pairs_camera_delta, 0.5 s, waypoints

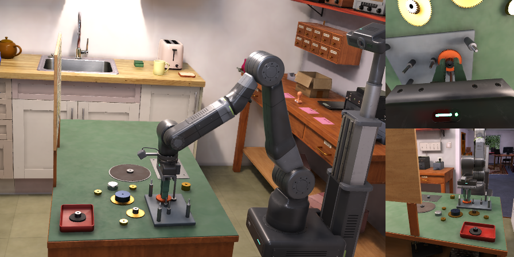R -98 223 1674, -10 94 32, -24 -33 91, 16. Base. Camera 798, 10 -94 -32

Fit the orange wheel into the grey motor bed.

position x=-1 y=+5 z=+2 grip=+15 | base forward=+0 left=+0 turn_left=+0.0
